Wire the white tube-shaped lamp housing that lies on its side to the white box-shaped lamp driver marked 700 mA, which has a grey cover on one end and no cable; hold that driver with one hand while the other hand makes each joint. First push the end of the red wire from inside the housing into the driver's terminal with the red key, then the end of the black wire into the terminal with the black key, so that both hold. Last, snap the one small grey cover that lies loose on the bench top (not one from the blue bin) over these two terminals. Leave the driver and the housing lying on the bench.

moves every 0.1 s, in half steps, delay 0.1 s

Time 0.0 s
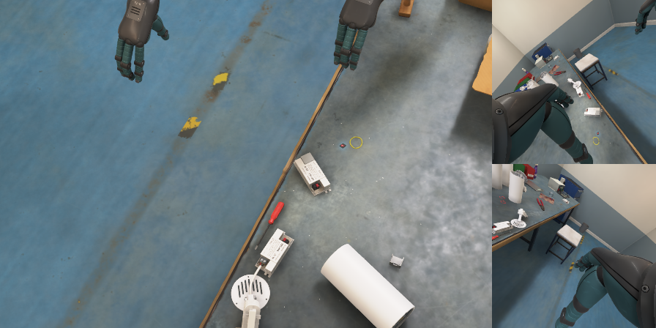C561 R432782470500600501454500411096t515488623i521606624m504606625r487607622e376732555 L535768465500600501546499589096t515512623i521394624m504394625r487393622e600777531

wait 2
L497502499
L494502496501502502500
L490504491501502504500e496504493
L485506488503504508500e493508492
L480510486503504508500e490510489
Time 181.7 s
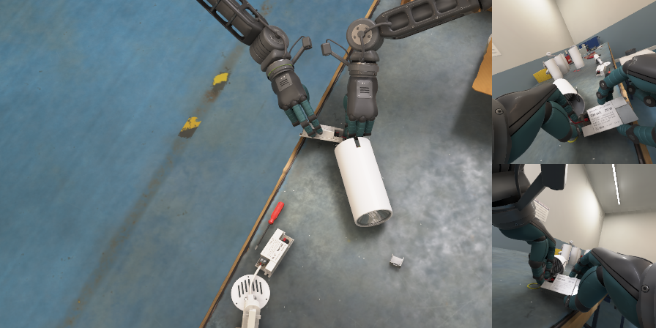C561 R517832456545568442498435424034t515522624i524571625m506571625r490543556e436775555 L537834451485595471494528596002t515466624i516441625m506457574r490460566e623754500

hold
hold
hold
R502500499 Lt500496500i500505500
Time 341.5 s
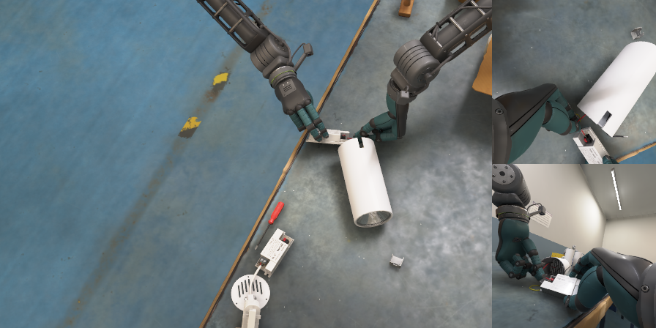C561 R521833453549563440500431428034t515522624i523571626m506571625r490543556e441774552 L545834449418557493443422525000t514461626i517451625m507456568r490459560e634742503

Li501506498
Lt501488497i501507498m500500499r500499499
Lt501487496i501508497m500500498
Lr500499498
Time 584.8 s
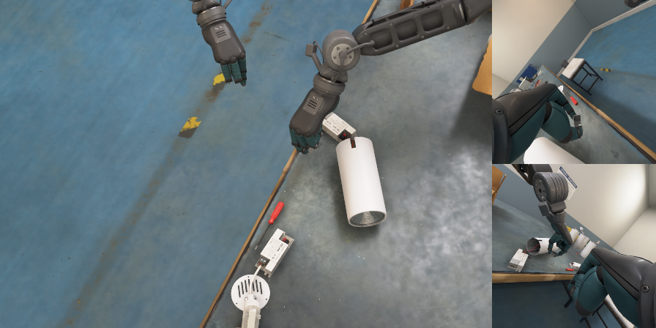C561 R478810472517592465534461414000t521544580i518547624m506543575r490540566e396747566 L515821439512597479569507572008t515469624i515436625m507456563r490458556e611750487

R514522466485490494500 L521512531472498474500e489518506
R514522466487490494500 L521512531470498474500e487518504
R512524466487492494500 L520512533470498474500
R514522468487490494500 L520512533470498472500
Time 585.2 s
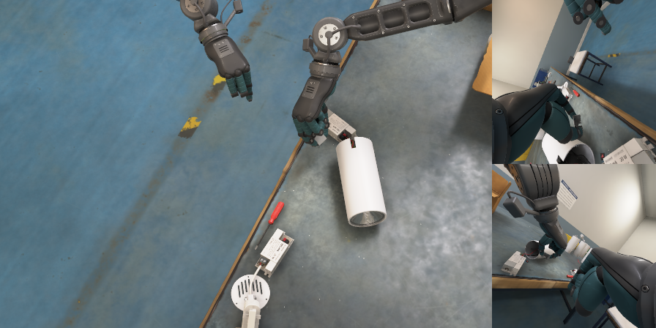C561 R482815464524587458539451422000t521544580i518547624m506543575r490540566e402756565 L521823445531585458570509571008t515469624i515436625m507456563r490458556e609755489

R513524468488490496500 L522514533471498472500
R514522466488490496500 L523514530471498472500
R514522466487492494500 L522514528470498474500
R514524468485492494500 L528520526470498472500
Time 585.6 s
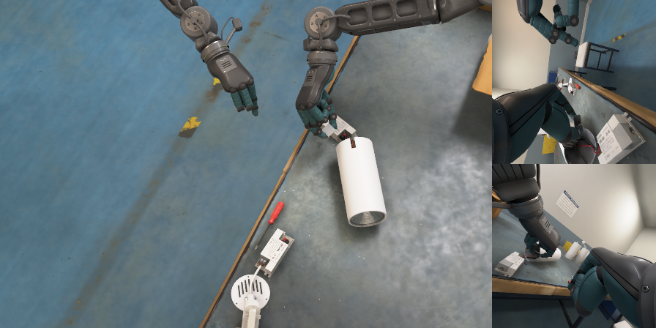C561 R484819458529583453542445428000t521544580i518547624m506543575r490540566e408763565 L525825450544570444571510570008t515469624i515436625m507456563r490458556e606759490

R513524470487492494500 L531524523472498474500
R511518475490492495500 L530522513478500478500
R506512481492496496500 L523516505484500484500
R502506489496498499500 L513508500491500492500
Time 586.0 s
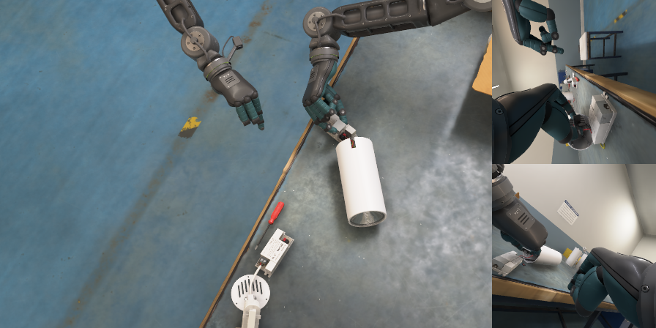C561 R487824451536577448544437436000t521544580i518547624m506543575r490540566e421773566 L532828454555548432573512568008t515469624i515436625m507456563r490458556e603764494

hold
hold
hold
hold
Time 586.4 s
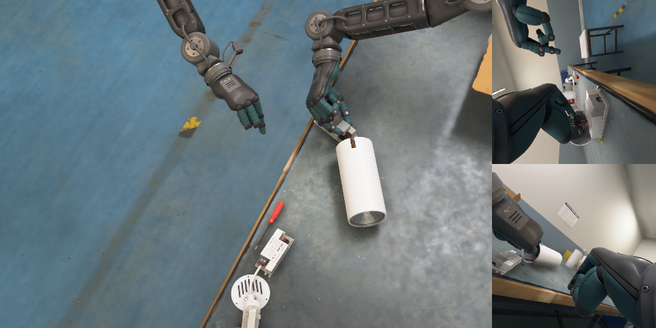C561 R487824450537577447544436437000t521544580i518547624m506543575r490540566e421773566 L533829454556545431573512567008t515469624i515436625m507456563r490458556e602765494

hold
L501504497
L504506494
L504510494
L504510494
L501510497
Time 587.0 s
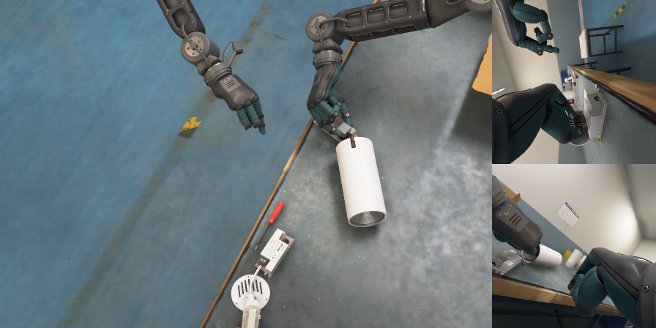C561 R487824450536577447544436437000t521544580i518547624m506543575r490540566e421773566 L533830453556545431573512567008t515469624i515436625m507456563r490458556e602765494

L500506500
L500504500
hold
hold
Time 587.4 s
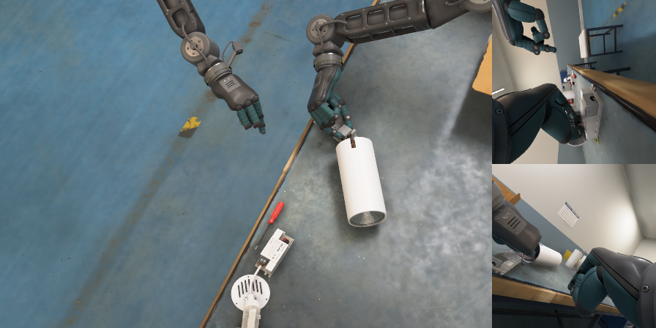C561 R487824450536577447544436437000t521544580i518547624m506543575r490540566e421773566 L534831453556545431573512567008t515469624i515436625m507456563r490458556e602765494

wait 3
L500502500
hold
L500504500
L500504500
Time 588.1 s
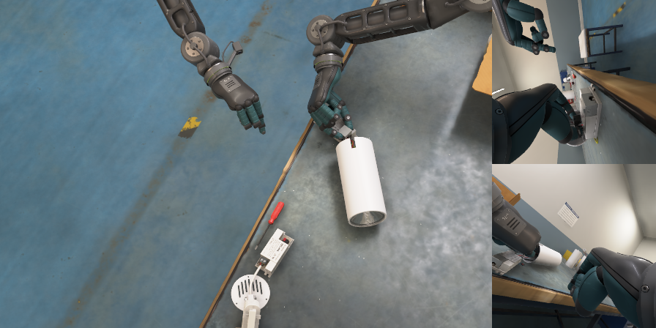C561 R487824450536577447544436437000t521544580i518547624m506543575r490540566e421773566 L534832453556545431573512567008t515469624i515436625m507456563r490458556e602765494

L500504500t502493498m500499500r500499500
L501504502
L500500500
hold
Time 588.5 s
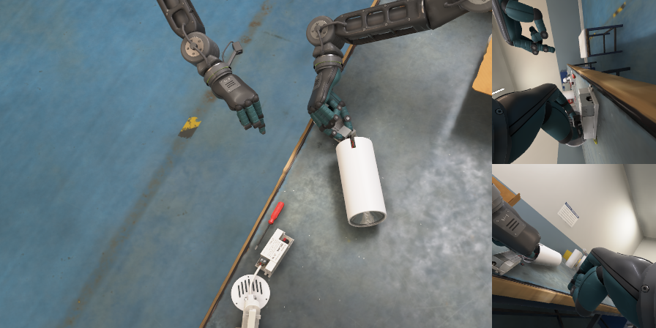C561 R487824450536577447544436437000t521544580i518547624m506543575r490540566e421773566 L534832453556545431573512567008t515469624i515436625m507455563r490457556e602765495

hold
L501500502
hold
hold
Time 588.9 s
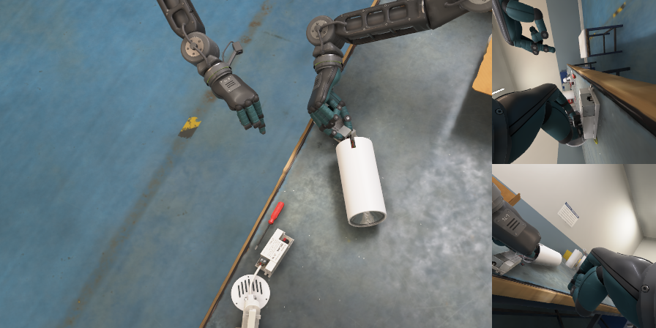C561 R487824450536577447544436437000t521544580i518547624m506543575r490540566e421773566 L534832453556545431573512567008t516469624i515436625m507455563r490457556e602765494

hold
hold
L499500498
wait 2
L500502500
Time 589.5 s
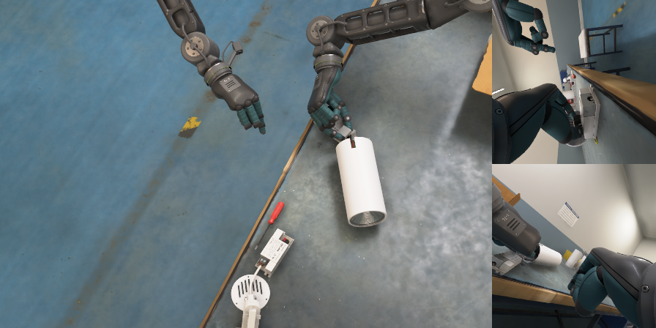C561 R487824450536577447544436437000t521544580i518547624m506543575r490540566e421773566 L534832453556545431573512567008t516469624i515436625m507455563r490457556e602765494

hold
L500502500
L500502500
L500504500t500494499
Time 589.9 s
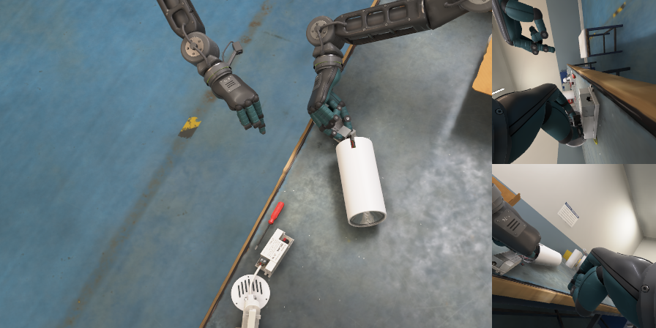C561 R487824450536577447544436437000t521544580i518547624m506543575r490540566e421773566 L534832453556545431573512567008t516469624i515436625m507455563r490457556e602765494

Lt500496499i501507498
L500500500t500494499i501508498
hold
hold
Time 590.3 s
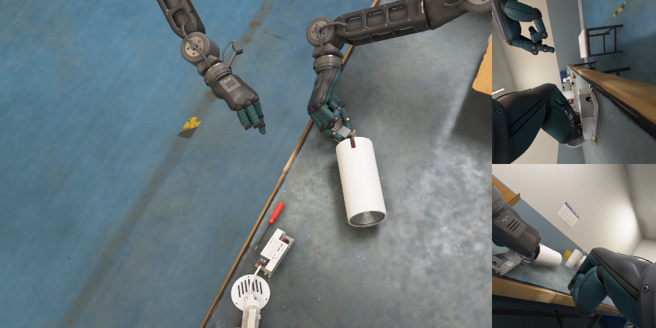C561 R487824450536577447544436437000t521544580i518547624m506543575r490540566e421773566 L533832452556545431573512567008t515469624i515436625m507455563r490457556e602765495

hold
hold
L501500502
L501498502
L501494502
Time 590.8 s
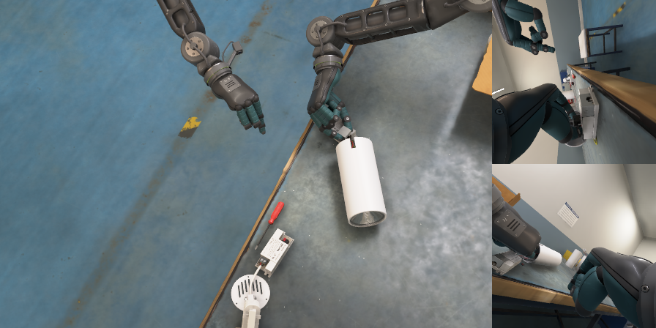C561 R487824450536577447544436437000t521544580i518547624m506543575r490540566e421773566 L533832453556545431573512567008t515468624i515436625m507455563r490457556e602765495

L497492503
L491494511
L486496522
L484498529
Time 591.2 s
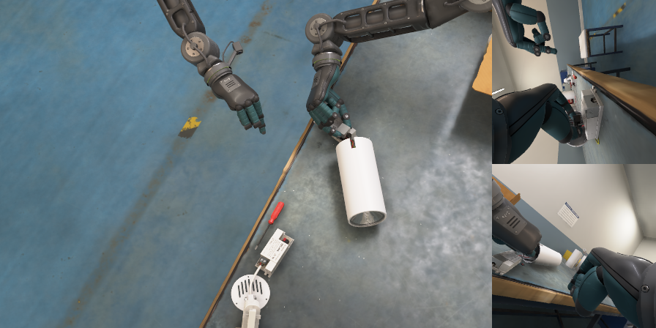C561 R487824450536577447544436437000t521544580i518547624m506543575r490540566e421773566 L532831454556546431573512567008t515469624i515436625m507455563r490457556e602765495

L486500526
L491502516
L494502508
L499502503
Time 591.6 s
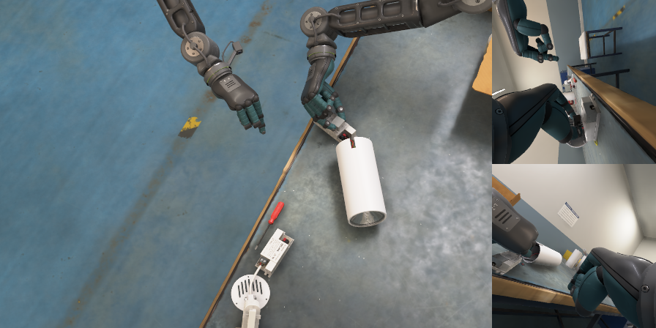C561 R487824450536577447544436437000t521544580i518547624m506543575r490540566e421773566 L530831458556545431573512567008t515469624i515436625m507455563r490457556e600767496

hold
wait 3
L500502500
hold
L500504500
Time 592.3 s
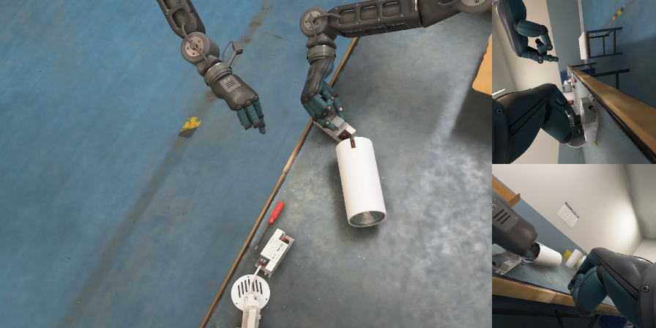C561 R487824450536577447544436437000t521544580i518547624m506543575r490540566e421773566 L530831459556545431573512567008t515469624i515436625m507455563r490457556e600768496

hold
L500504500
hold
L500502500
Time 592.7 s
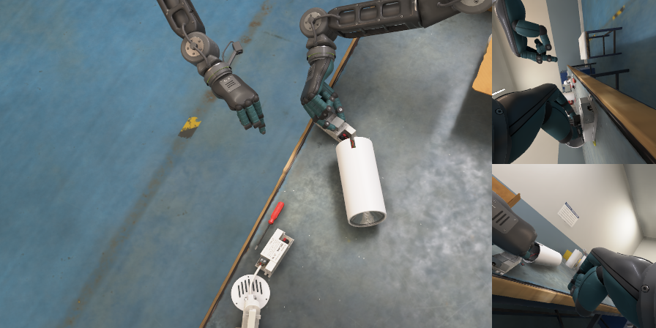C561 R487824450536577447544436437000t521544580i518547624m506543575r490540566e421773566 L530832459556545431573512567008t515469624i515436625m507455563r490457556e599768496

L500502500
L500504500
hold
L501500502
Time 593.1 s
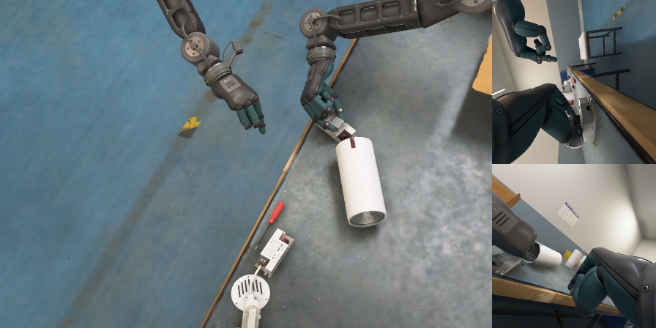C561 R487824450536577447544436437000t521544580i518547624m506543575r490540566e421773566 L530832458556545431573512567007t514468624i515436625m507455563r490457556e599768496

hold
hold
hold
hold
hold
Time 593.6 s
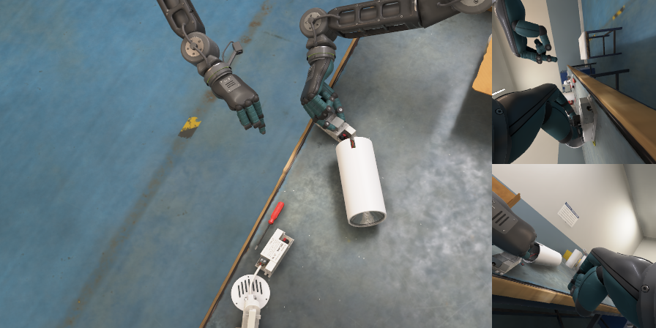C561 R487824450536577447544436437000t521544580i518547624m506543575r490540566e421773566 L530832459556545431573512567007t515468624i515436625m507455563r490457556e599768496

Lt501497499i501505499
Lt500499500i500501500
Lt500502500i500498500
Lt500504500i500496500
Lt500507500i500495500m500500502r500501502
Lm500502504r500501505
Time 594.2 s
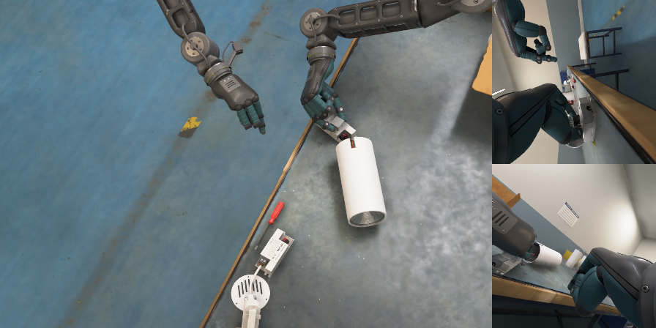C561 R487824450536577447544436437000t521544580i518547624m506543575r490540566e421773566 L530832459556545431573512567013t515472624i515432625m507455563r490457556e599768496

Lm500500506r500501505
Lm500500506r500501505
Lm500500506r500501505
Lm500500502r500501504
